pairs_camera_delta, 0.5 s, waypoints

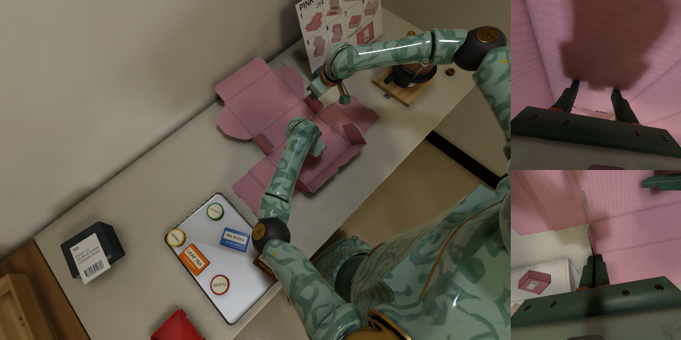R 202 -258 899, -16 16 97, -74 63 -23, 2. L 197 -84 906, 34 8 94, -68 -67 30, 59. Base. Camera 827, -3 -39 -92

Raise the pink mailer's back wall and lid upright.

R: position x=+29 y=+34 z=-14 rotation rx=+2.3 ry=-3.6 rz=+0.2 grip=-2 | L: position x=-2 y=+1 z=+6 rotation rx=+0.1 ry=-0.4 rz=-0.3 grip=+1 | base forward=+0 left=+0 turn_left=+0.0
